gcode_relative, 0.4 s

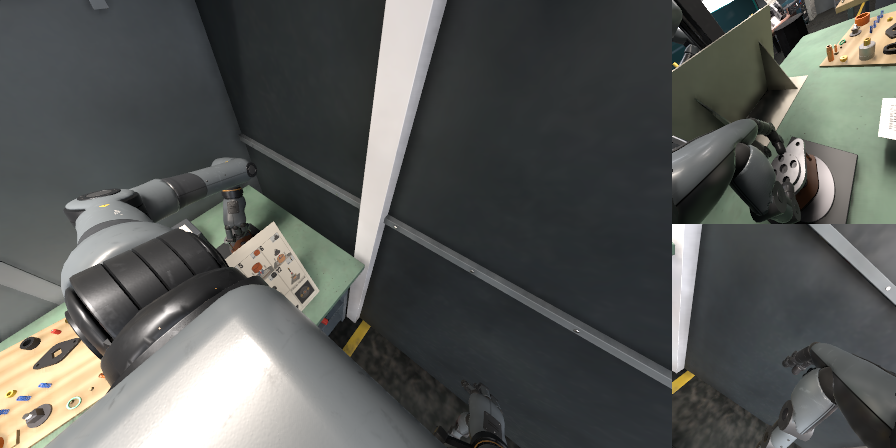R 293 -197 834, 1 1 -100, 100 0 1, 96, tips 17 -13 122, 29 106 123, 6 107 125, -18 107 121. L 244 622 906, -2 14 -99, 58 81 10, 23, tips 17 -20 109, 26 -74 109, 6 -45 64, -14 -42 57. Base. Head 40 52. Camera 108 49 1547, 48 40 -78, 64 -77 0

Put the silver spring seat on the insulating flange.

T2 G91 G1 X-0.2 Y0.6 Z-6.4 A0.2 B0.2 C0.0 S7.9
